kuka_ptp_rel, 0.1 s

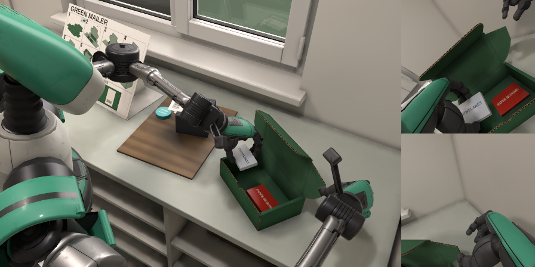R joints 117 63 -115 94 106 -24 49, 644 -216 969, 14 71 -69, 98 -19 0, 24, tips 15 19 124, 15 74 126, 6 43 74, -10 40 66, -21 39 59. L joints 88 32 -81 112 37 -84 75, 541 11 908, 14 0 -99, -99 6 -14, 45, tips 15 -16 124, 23 -76 125, 6 -76 125, -10 -43 56, -22 -42 51. Torso joints 199. Base. Camera 136 -596 1618, 31 68 -66, 91 -41 1

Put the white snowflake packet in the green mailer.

R: PTP_REL {A1 0.03, A2 -0.11, A3 0.02, A4 -0.10, A5 0.01, A6 -0.05, A7 0.03}
L: PTP_REL {A1 -0.15, A2 -4.40, A3 -0.35, A4 -5.22, A5 0.29, A6 0.06, A7 0.55}
L: GRIP(29.9)
